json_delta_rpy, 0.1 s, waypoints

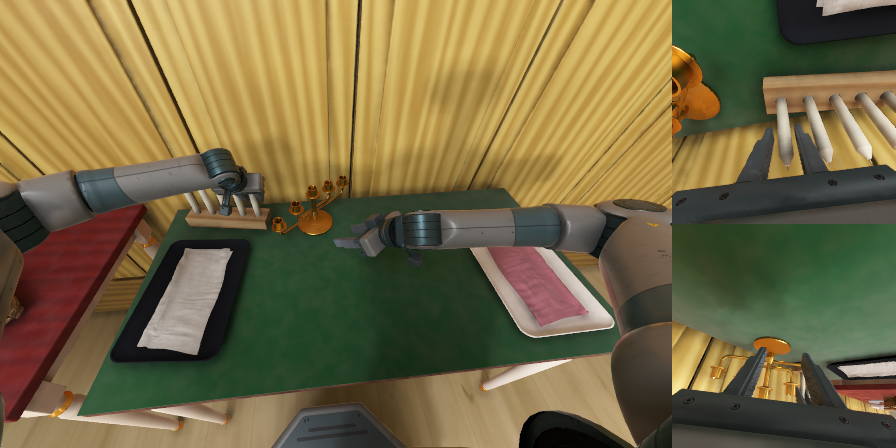R 589 -80 104, 56 48 -67, -65 76 0, 60. L 775 205 109, 57 -2 -82, 4 100 0, 36. Base. Camera 136 -7 640, 68 -6 -73, -9 -100 0

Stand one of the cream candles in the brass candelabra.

{"right": {"position": {"x": -0.3, "y": 0.0, "z": 0.0}}, "left": {"position": {"x": -1.1, "y": 0.2, "z": -0.1}, "rotation": {"roll": 0.1, "pitch": 0.1, "yaw": -0.4}, "grip": 0.08}, "base": {"forward": 0.0, "left": 0.2, "turn_left": 0.0}}
